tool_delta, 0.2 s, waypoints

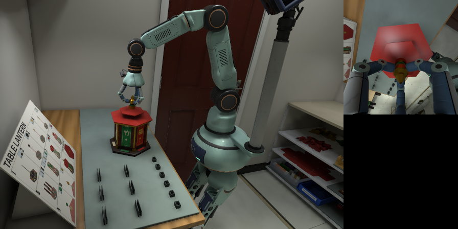R -136 383 944, -1 100 0, 96 1 30, 24, tips 0 -20 132, 18 9 132, -16 9 132. Base. Camera 626, 5 40 91, 99 -13 0

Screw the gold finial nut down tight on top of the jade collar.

R499499499500500499499t500499500i501500500m499500500 B500500500
